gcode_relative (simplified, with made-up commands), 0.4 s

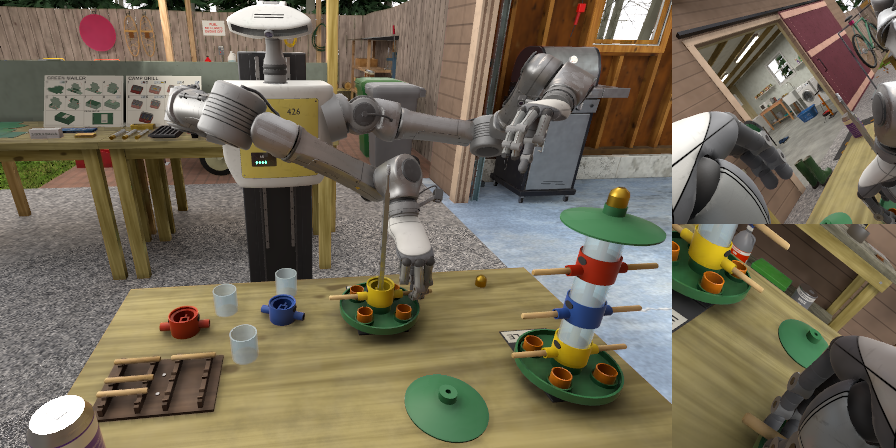R 599 231 63, 0 2 -100, 100 -7 0, 3, tips 17 40 134, 25 59 136, 7 60 135, -11 47 60. L 552 435 312, 29 -40 -87, -51 70 -50, 66, tips 12 -10 134, 25 -92 136, 7 -92 135, -11 -44 72. Base. Camera 1238 -66 513, -89 19 -41, 20 98 1

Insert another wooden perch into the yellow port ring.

T1 G91 G1 X-0.8 Y-10.2 Z0.0 A0.0 B0.0 C0.0 S0.0
T1 M100 (thumb) 0.0 -0.9 0.0
T2 G91 G1 X0.1 Y-0.3 Z0.1 A0.0 B0.0 C0.0 S66.2
